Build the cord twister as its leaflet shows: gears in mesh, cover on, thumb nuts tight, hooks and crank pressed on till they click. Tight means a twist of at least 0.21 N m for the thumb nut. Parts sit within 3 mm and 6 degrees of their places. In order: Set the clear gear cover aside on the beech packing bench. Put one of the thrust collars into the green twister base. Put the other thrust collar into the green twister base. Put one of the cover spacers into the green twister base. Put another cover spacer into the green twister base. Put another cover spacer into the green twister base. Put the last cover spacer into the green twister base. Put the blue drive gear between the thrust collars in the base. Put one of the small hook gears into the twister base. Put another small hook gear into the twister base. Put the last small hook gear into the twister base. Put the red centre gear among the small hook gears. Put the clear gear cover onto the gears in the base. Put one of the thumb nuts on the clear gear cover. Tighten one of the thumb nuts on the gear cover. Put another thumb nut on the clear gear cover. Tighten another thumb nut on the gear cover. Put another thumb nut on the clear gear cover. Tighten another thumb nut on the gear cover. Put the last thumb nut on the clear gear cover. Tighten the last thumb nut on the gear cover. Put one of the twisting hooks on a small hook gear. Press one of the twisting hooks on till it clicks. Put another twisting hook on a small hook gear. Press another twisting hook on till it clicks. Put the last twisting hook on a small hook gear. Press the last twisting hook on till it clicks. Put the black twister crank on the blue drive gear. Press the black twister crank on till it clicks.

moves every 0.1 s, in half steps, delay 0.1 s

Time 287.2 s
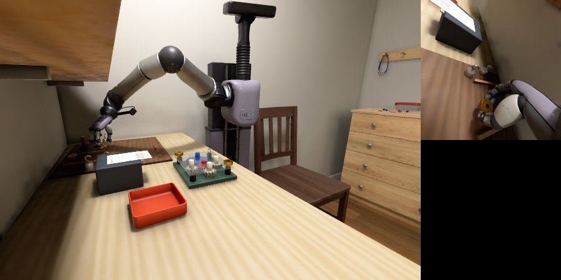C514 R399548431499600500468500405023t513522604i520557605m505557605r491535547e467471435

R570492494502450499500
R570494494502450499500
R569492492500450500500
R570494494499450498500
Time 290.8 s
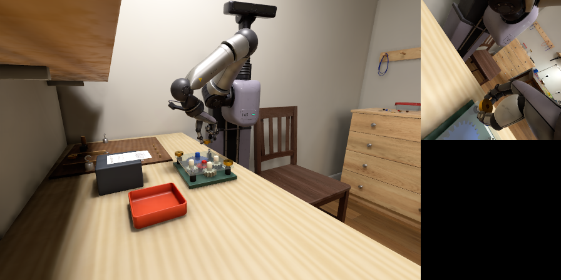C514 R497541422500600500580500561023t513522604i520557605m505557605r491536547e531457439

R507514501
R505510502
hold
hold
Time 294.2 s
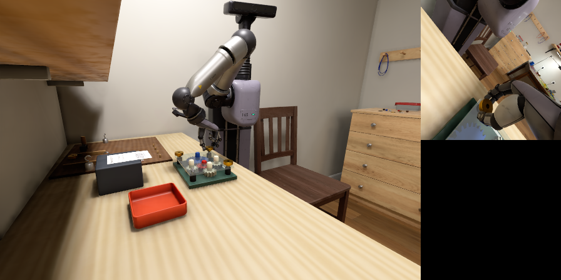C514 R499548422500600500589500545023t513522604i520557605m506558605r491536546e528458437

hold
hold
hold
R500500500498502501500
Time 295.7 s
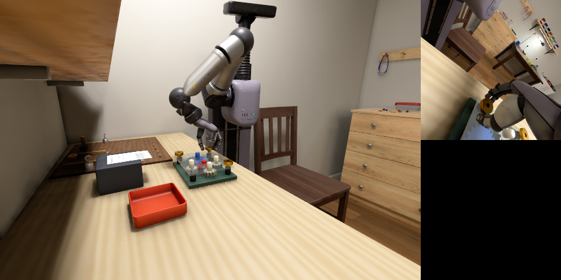C514 R498548422500600500598500520030t512518604i520561605m506561605r491536546e527457438

R528500494500466500500r500500501
R510500540500460500500t500499500r500499504
R478498560500458500500
R450498538500456500500t502503500r500499502
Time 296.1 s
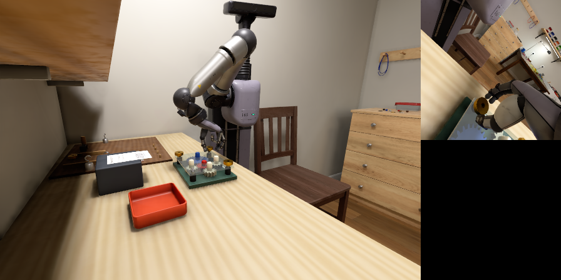C514 R501548421500600500594500534034t511515604i520561605m506561605r491536548e530457438

R459498488502456499500t504506500
R497500436500456500500r500499502
R534500433500464500500t501500500r501499503
R558500468e525496516
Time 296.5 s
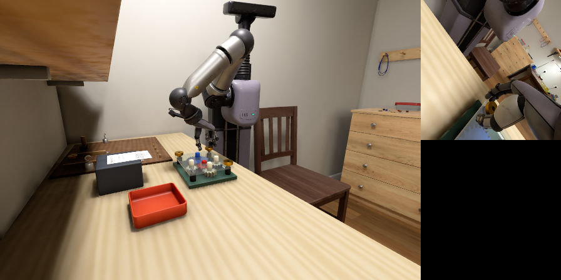C514 R496548423501600500583499556033t513518604i520561605m506566606r491535550e527459436

R541500516498490501500m499494499r500500502e512476530
R499498564m500499500e493466529
R461498567r500500501e474476512
R442498532t501501500m500501500r500500501
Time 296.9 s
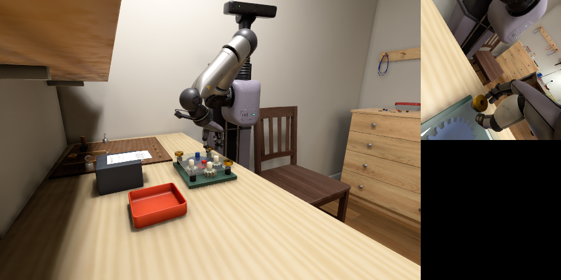C514 R502548421500600500577500564033t512516604i520561605m505561605r491534553e530457439

R462498480t503506500
R503498435r500500501
R541500437t500501500i500501500
R562500471m499494499
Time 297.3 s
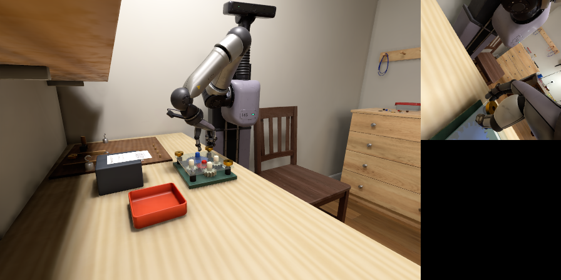C514 R495548422501600500576499565034t513517604i520561605m506567606r492534554e525457437

R544500517i498494499m499493499
R500500564i499495500m500498500
R461498567
R441498530i500499500m500501500
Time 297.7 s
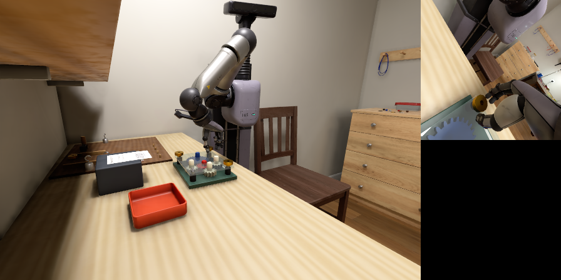C514 R502548421500600500576500564033t511516604i520562605m505561605r492534555e529457439

R461498483t505506500i500501500
R503500435t502503500i500501500
R541500437t500501500
R562500471m499494499
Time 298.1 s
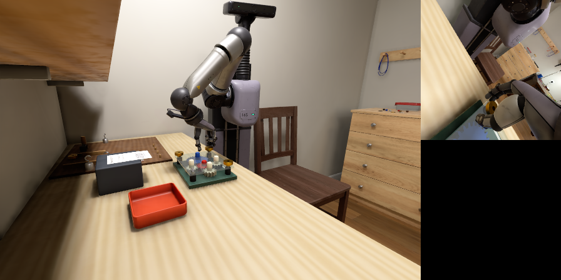C514 R495548422501600500576499564035t513517604i520562605m506567606r492534555e525457437

R544500517i498493499m499492499
R501498565m500498500
R463498566500500500500i500499500
R441498530t502501500m500501500
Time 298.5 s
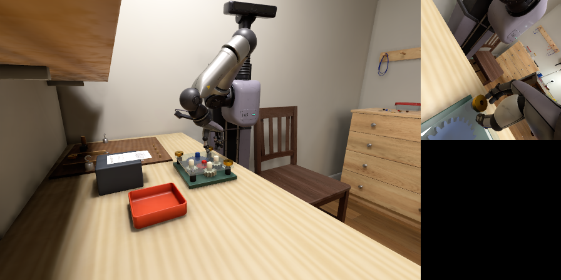C514 R502548421500600500576500564032t511516604i519561605m505561605r492534555e529457439

R460498481t505506500
R501498436
R541500437t500501500
R562500471
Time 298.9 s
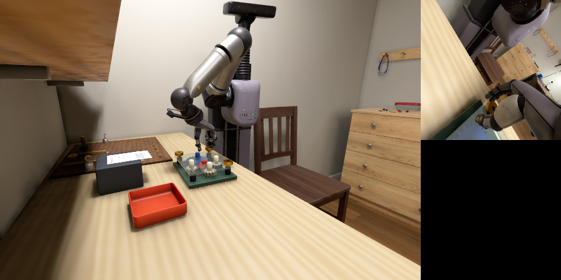C514 R495548422500600500576499565035t513517605i520562605m506567606r492534555e525457436

R544500517m499493499
R500500564i499494499m500498500
R464498567i500499500
R442498532m500501500
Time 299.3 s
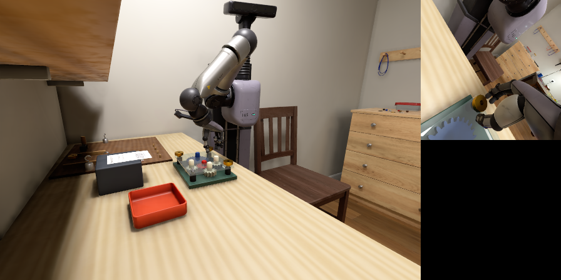C514 R502548421500600500576500565032t511516605i520561605m505561605r492534555e530457439

R460498481t505506500
R501498436
R541500437t501501500
R562500471m499494499e527500512
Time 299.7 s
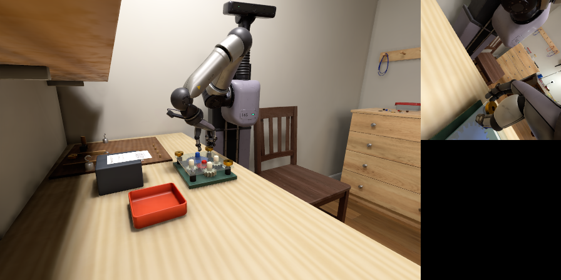C514 R495548422500600500576499565035t513517605i520562605m506567606r492534555e526457436

R544500517i498494499m500493499
R500500564i498495499m500498500
R463498566i500499500
R441498530t501501500
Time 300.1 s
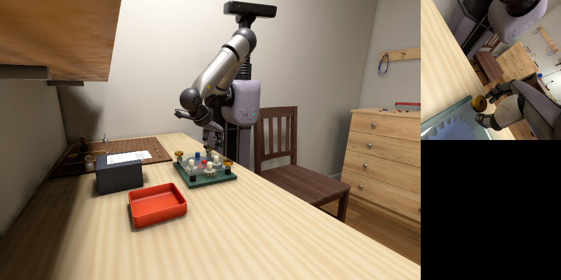C514 R502548421500600500576500565033t511516605i520561605m505561605r492534555e529457439

R461498483t504506500
R503500435
R541500437t500501500
R561500469
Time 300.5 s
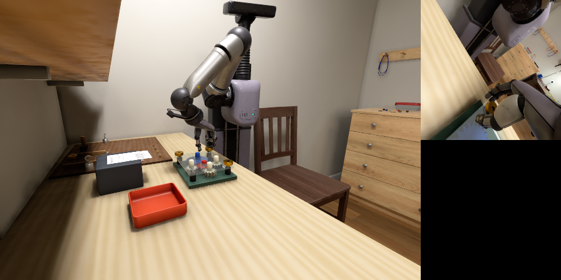C514 R495548422500600500576499565034t513517605i520562605m506567606r492534555e525457436

R544500517i498494499m499493498
R501498565i498494499m500498499
R464498567i499499500m501500500
R441498530m500501500
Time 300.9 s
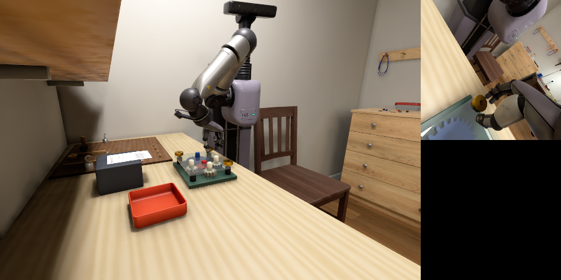C514 R502548421500600500576500565032t511516605i520561605m505561605r492534555e529457439

R460498481t505506499
R501498436
R541500437
R562500471t500499500
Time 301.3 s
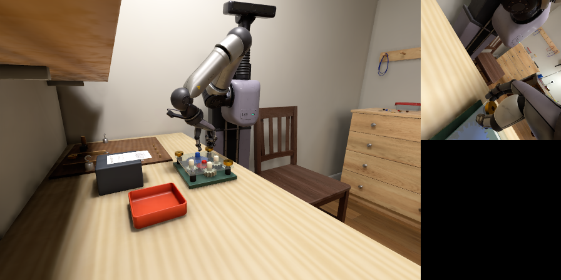C514 R495548422500600500576499565034t513518604i519562605m506567606r492534555e525457436

R556500499i499493499m500493499
R537500514m500498500
R518498513i500499500
hold
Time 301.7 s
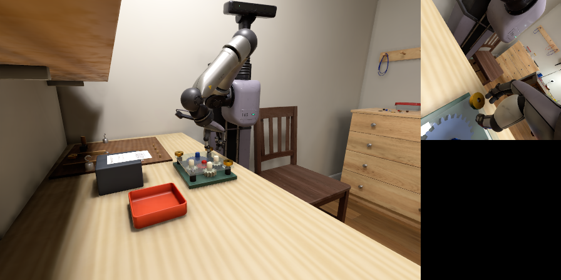C514 R504548419500600500576500565032t513517604i520561605m505561605r492534555e530458439

Rm500501500
hold
R498498508
R476498536
